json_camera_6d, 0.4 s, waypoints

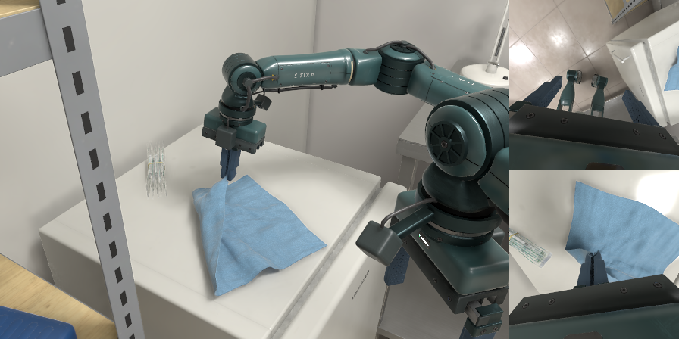R -53 6 951, -15 84 52, 90 33 -28, 3. L 170 147 475, 0 84 55, -25 -53 81, 110. Camera 614, 0 -84 -54
{"right": {"position": [-0.053, 0.006, 0.951], "rotation": [0.404, -0.432, 0.807, 0.903, 0.328, -0.277], "gripper": 0.003}, "left": {"position": [0.170, 0.147, 0.475], "rotation": [-0.968, 0.133, -0.211, -0.249, -0.529, 0.811], "gripper": 0.110}}

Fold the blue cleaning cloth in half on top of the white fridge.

{"right": {"position": [-0.043, -0.005, 0.974], "rotation": [0.139, -0.480, 0.866, 0.974, 0.224, -0.033], "gripper": 0.006}, "left": {"position": [0.170, 0.147, 0.475], "rotation": [-0.968, 0.133, -0.211, -0.249, -0.529, 0.811], "gripper": 0.110}}
